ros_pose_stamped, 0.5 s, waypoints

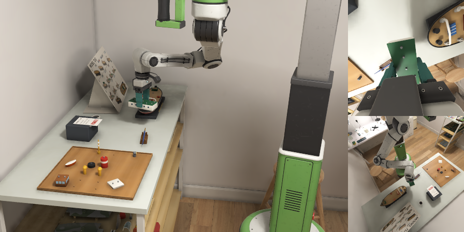R 662 -80 975, 0 0 -100, -5 -100 0, 56. Base. Camera -148 1606 1692, 33 -86 -39, -93 -37 2
pose: {position: {x: 0.6623, y: -0.0804, z: 0.9747}, orientation: {x: -1.000, y: 0.026, z: 0.001, w: 0.002}}
gripper: {position: 0.0558}
base: {forward: 0.0000, left: 0.0000, turn_left: 0.000}

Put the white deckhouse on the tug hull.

pose: {position: {x: 0.6991, y: -0.2066, z: 0.9753}, orientation: {x: -0.947, y: 0.320, z: -0.001, w: 0.001}}
gripper: {position: 0.0529}
